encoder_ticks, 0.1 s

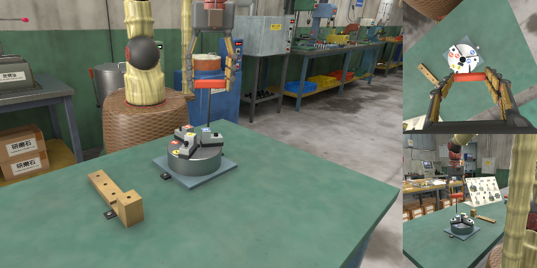R joints -15 -7 25 100 0 61 24, 489 120 243, 1 0 -100, 17 99 0, 79. Torso joints 150. Camera 1087 -90 388, -87 28 -41, 30 96 2
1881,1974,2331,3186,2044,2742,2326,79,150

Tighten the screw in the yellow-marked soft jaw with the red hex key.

1893,1978,2329,3181,2040,2749,2031,70,150
